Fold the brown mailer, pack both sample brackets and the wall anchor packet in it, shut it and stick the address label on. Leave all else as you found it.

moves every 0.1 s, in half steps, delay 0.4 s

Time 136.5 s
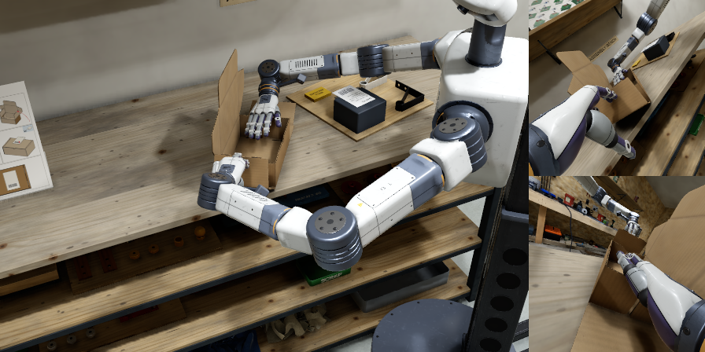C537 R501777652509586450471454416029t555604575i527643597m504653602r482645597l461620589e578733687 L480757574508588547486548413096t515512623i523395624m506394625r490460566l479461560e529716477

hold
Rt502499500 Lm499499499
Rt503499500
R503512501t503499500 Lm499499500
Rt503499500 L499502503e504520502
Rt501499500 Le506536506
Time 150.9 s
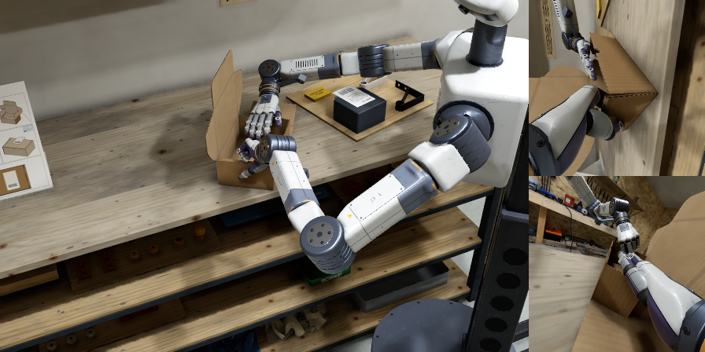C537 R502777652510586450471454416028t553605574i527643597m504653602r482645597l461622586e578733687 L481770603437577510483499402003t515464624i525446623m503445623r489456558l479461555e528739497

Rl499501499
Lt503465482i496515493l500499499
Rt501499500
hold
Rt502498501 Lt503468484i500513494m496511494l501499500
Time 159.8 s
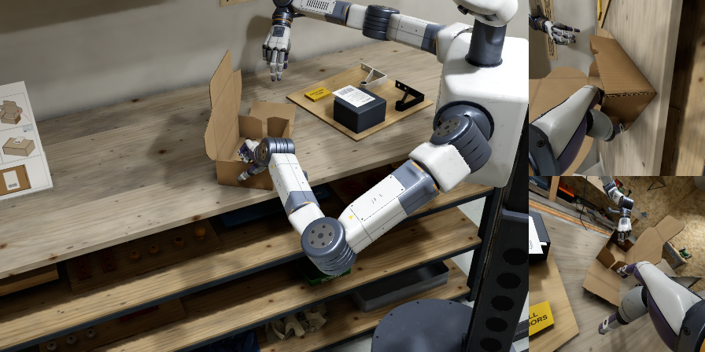C537 R509750707495598483475482405096t515488623i524606624m506606625r490540566l478539560e583709701 L480771603436576512481500402010t514467625i523442624m506442623r489456555l478458551e529740496

R539504537500508500500 L507520546499508498500 B500500521
R541502540500510500500 L508520548499510498500 B500500522
R541502540500510500500 L508520548499510498500 B500500523
R542502542500510500500 L509520549499510498500 B500500523
R542504542499510498500 L509520549499510498500 B500500523
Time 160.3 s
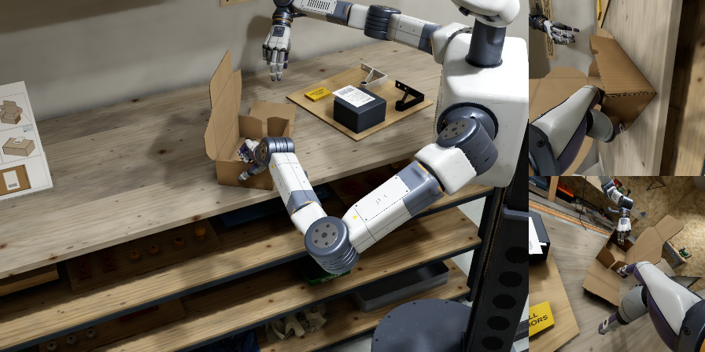C537 R509750707496598483475482405096t515488623i524606624m506606625r490540566l478539560e585710704 L480771603437576512481500402010t514467624i523442624m506442623r489456555l478458551e531740497

R542502542499510498500 L508520548499510498500 B500500523
R540502538500508500500 L508520548498510497500t500499500 B500500523
R537502538500508500500 L507520546498510497500 B500500522
R535502534500508500500 L506520542499508498500 B500500520
R531502532502508499500 L506520537499506498500 B500500518
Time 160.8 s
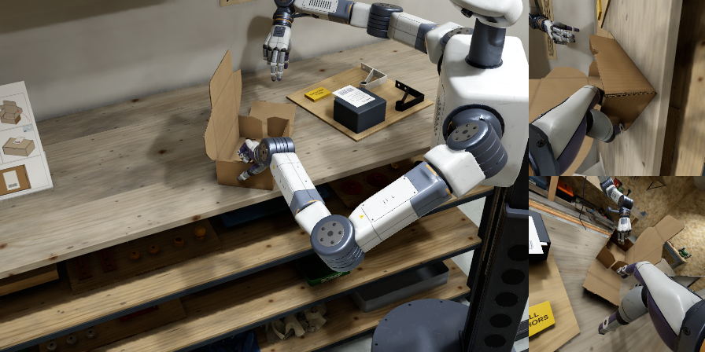C537 R509750707495598483474482405096t515488623i524606624m506606625r490540566l478539560e587711707 L480771603436576512481500402010t514467624i523442624m506442623r489456555l478458551e534740498

R527502530502506499500 L505520533499506498500 B500500516
R524504525499506498500 L503520529499506498500 B500500514
R519502521 L502520525499506498500 B500500512
R514502517500504500500 L501520519 B500500509
R508502512 L501520512499502498500 B500500506
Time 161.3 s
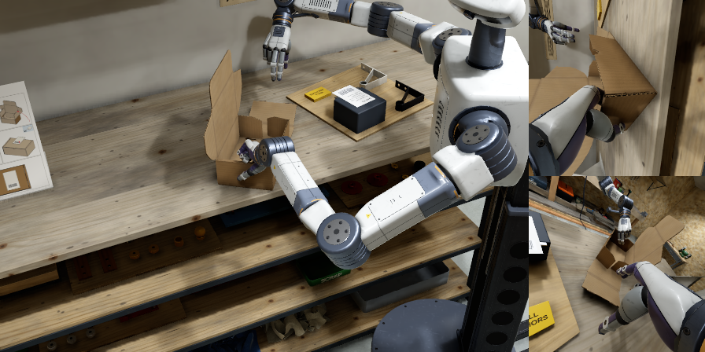C537 R509750707495598483475483405096t515488623i524606624m506606625r490540566l478539560e588710709 L480771603437576512482500402010t514467624i523442624m506442623r489456555l478458551e537740500

R503504505500502500500 L499520506 B500500504
R499502503
Lt500498500
Lr500501502
hold
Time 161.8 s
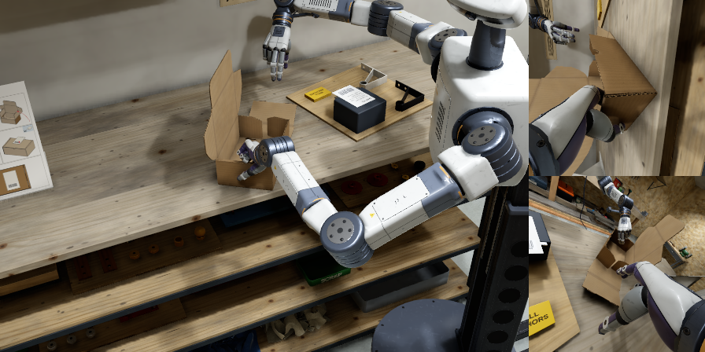C537 R509750707496599483475483405096t515488623i524606624m506606625r490540566l478539560e588710709 L480771603436576512482501402010t514467624i523442624m506442623r489456555l478458551e539740501

hold
R491504475514500496500 L497506499500500500500
R486508450526500492500 L497510499
R484508436532500491500 L496514501t500499500
R486510435533500492500 L497516499
R489530433532500493500 Lr500500501
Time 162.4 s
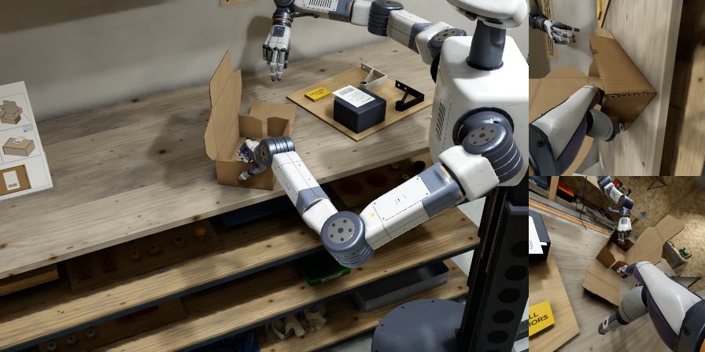C537 R509750707495598483475483405096t515488623i524606624m506606625r490540566l478539560e588709709 L480771603436576512482501402010t514467624i523442624m506442623r489457555l478458551e539740501

R492550431529500493500
R491552432523500494500
R487542437517500496500 L497516499
R481528446506500498500
R476518453497500499500e472506487 Lt500499499r500500502
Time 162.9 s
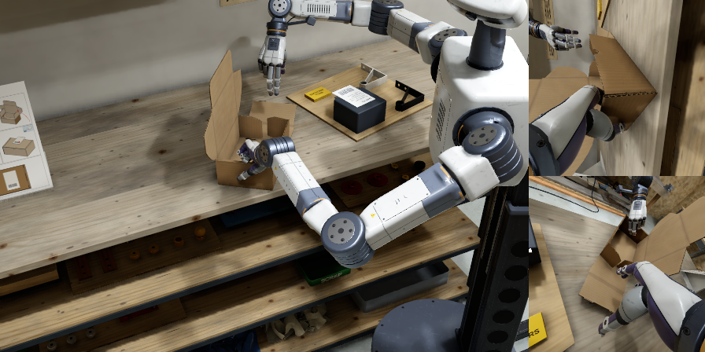C537 R507753693503599510474510404096t515488623i524606624m506606625r490540566l478539560e588709710 L480771603436576513482501402010t514467625i523442624m506442623r489457555l478458551e539740501

R472508458
R473504463
R478498478
R487492499
R497484528
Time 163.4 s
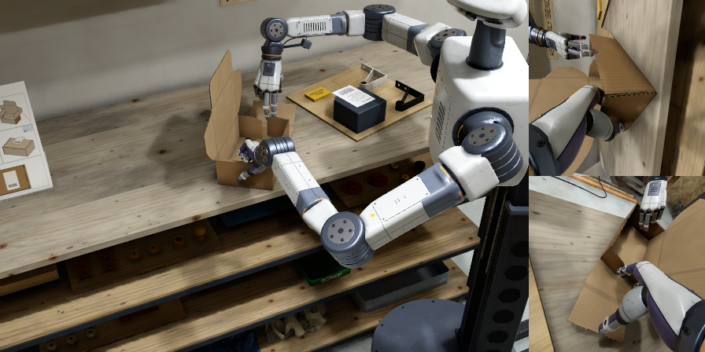C537 R503762677506598521475522406096t515488623i524606624m506606625r490540566l478539560e582712707 L480771603436576513482501402010t514467624i523442624m506442623r489457555l478458551e539740501

R509476554498500501500 Lr501500501
R519468576494500502500
R526462586488500503500 Lt499498500
R530464593485500503500
R531472597483500504500 Lr500500502
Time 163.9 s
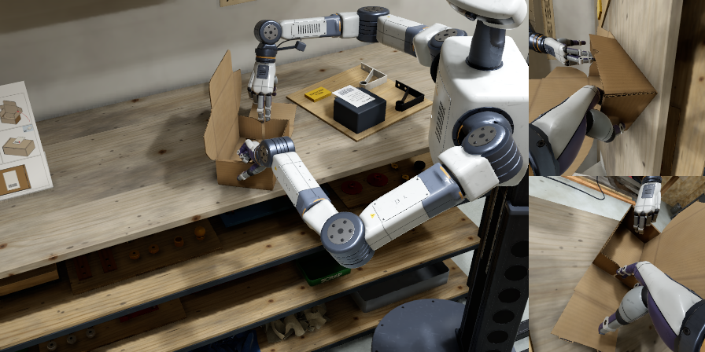C537 R500760674506598521475521406096t515488623i524606624m506606625r490540566l478539560e578712705 L480771603436576513482501402010t514467624i523442624m506442623r489457555l478458551e539740501

R529498598483500504500
R525526599483500504500e512496507 Lt500498499r499500502
R521548597482500502500e499506498 Lr499500501
R516552588485500503500
R509538554491500501500
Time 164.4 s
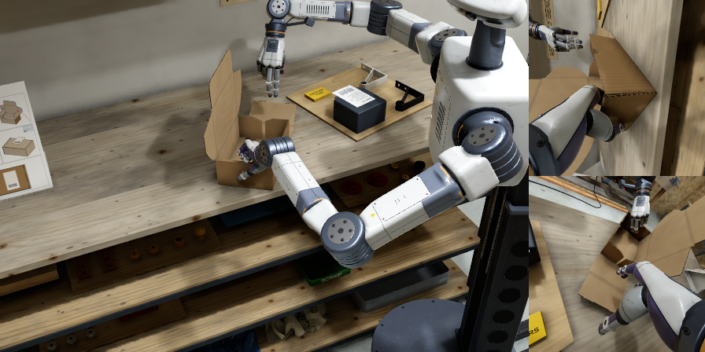C537 R507751696502599510474510404096t515488623i524606624m506606625r490540566l478539560e588708710 L480771603436576513482501402010t514467624i523442624m506442623r490456555l478458551e539740501

R501514519
R498502501
hold
hold
hold
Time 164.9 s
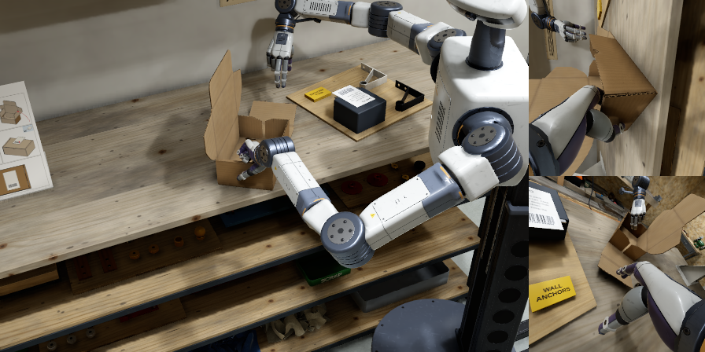C537 R513760717499600496474496404096t515488623i524606624m506606625r490540566l478539560e587710709 L480771603436576513482501402010t514467624i523442624m506442623r489456555l478458551e539740501

hold
hold
R497500502
Lr501500502
Lt501498500
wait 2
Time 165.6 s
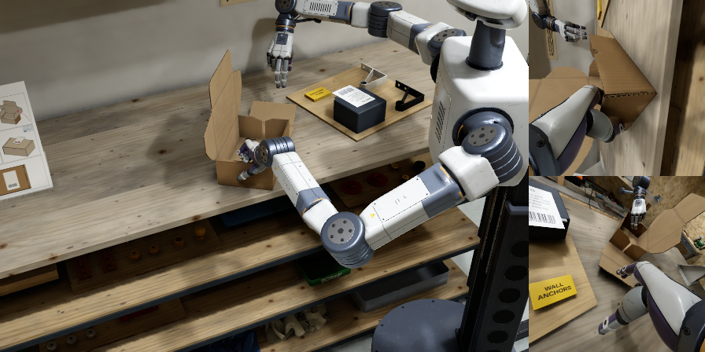C537 R513760718499600497474497403096t515488623i524606624m506606625r490540566l478539560e587710709 L480771603436576513482501402010t514467624i523442624m506442623r489456555l478458551e539740501

R498542504503500498500
R498580508506500498500 Lt500498500
R498590508506500498500 Lr499501501
R497572502
R494542487
R492516474
R492492474496500501500 Lt500498499
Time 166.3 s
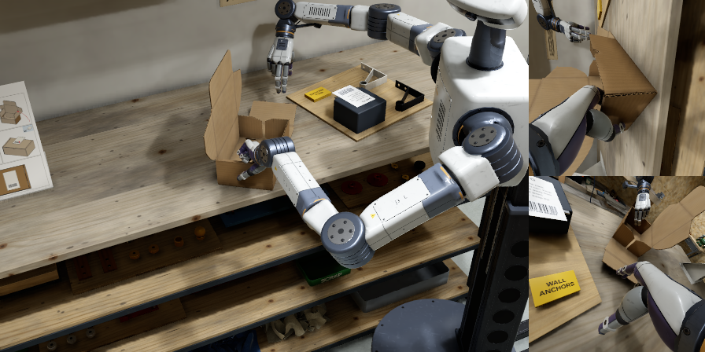C537 R513767718500600499474499403096t515488623i524606624m506606625r490540566l478539560e586713709 L480771603436576513482501402010t514467624i523442624m506442623r490456555l478458551e539740501

R494480480491500501500
R491468479483500504500
R491462472477500506500
R491460468476500507500m500502500 Lr501500502
R489462466476500507500
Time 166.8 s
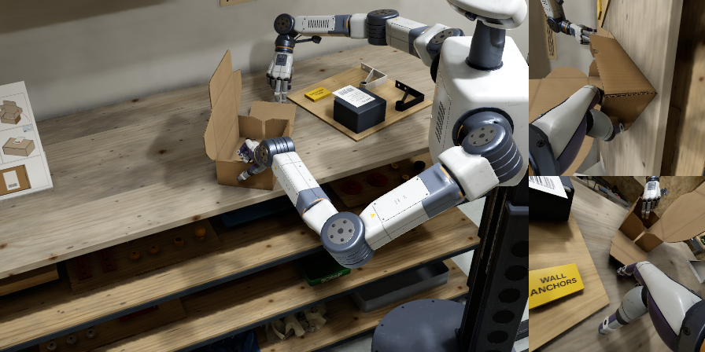C537 R512776715500600499474499403096t515488623i524606624m506606625r490540566l478539560e587716708 L480771603436576513482501402010t514467624i523442624m506442623r489457555l478458551e539740501

R489466462477500506500e502494503
R488470457477500506500
R487474456479500504500m501501499
R486478454479500504500m501502499
R484482451480500506500
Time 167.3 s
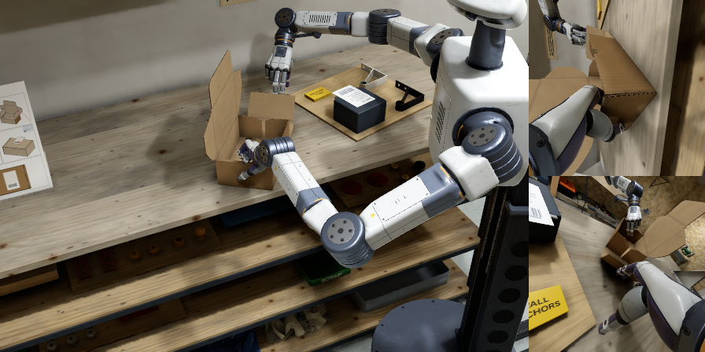C537 R510767707495598481475481405096t515488623i524606624m506606626r490540566l478539560e588716708 L480771603436576513482501402010t514467624i523442624m506442623r489457555l478458551e539740501

R486486450482500505500
R487488448482500505500 Lr499500502
R487492451483500504500m500501500
R491496468489500502500
R494500487m499500500
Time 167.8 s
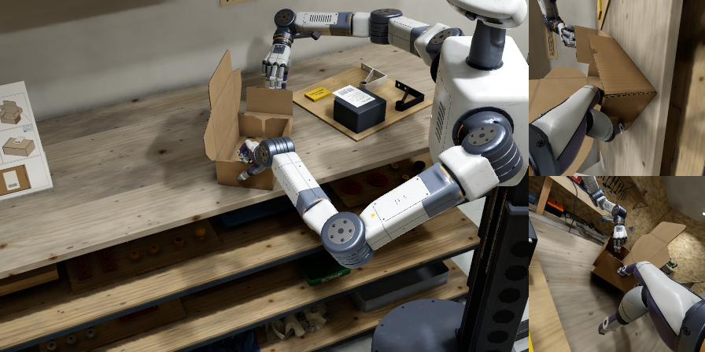C537 R507759695490593464476462411096t515488623i524606624m507606625r490540566l478539560e589716709 L480771603436576513482501402010t514467624i523442624m506442623r490456555l478458551e539740501

hold
hold
R479490466502500518500t500504501i500495501m500495500
R462478429506500537500i500495501
R456480409509500547500i500495500m500494500e517496508 Lr501500502
